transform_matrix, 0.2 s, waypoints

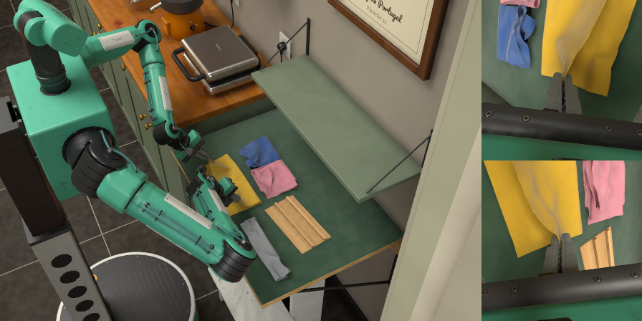R 479 -140 58, 63 15 -77, 77 0 63, 2. L 475 85 62, 62 -14 -77, -78 0 -63, 2. Base. Camera 25 -1251 1504, 28 63 -72, 89 -45 -5
right matrix: -0.090 0.774 0.626 0.479 0.989 -0.003 0.145 -0.140 0.114 0.633 -0.766 0.058; gripper: 0.002
left matrix: -0.088 -0.776 0.625 0.475 -0.990 -0.003 -0.144 0.085 0.113 -0.631 -0.768 0.062; gripper: 0.002
base: 0.000 0.000 0.000

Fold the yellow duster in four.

right matrix: -0.087 0.745 0.661 0.463 0.990 -0.010 0.141 -0.141 0.111 0.667 -0.737 0.043
left matrix: -0.093 -0.746 0.659 0.458 -0.990 -0.002 -0.142 0.085 0.108 -0.666 -0.738 0.046
